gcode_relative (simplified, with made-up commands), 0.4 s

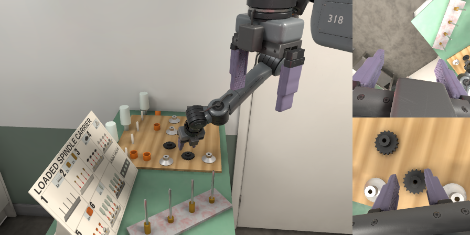R 188 -515 70, -13 -48 -87, -96 26 0, 47. L 392 -3 538, 0 0 -100, 0 -100 0, 94. Base. Camera 757 310 738, -47 -74 -47, -84 54 -1

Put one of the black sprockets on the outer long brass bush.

T1 G91 G1 X-3.1 Y0.9 Z-25.2
